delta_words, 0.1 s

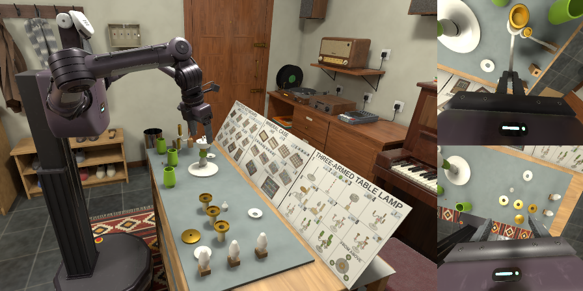R -55 344 842, 16 98 14, 66 0 -75, 80. L -133 539 1428, 3 100 3, -65 0 76, 10. Base. Camera 714, 1 41 91, 100 -1 0

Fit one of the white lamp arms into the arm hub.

R right 0 L right 4 up 5 near 11 cw 9 close 9 B500500500
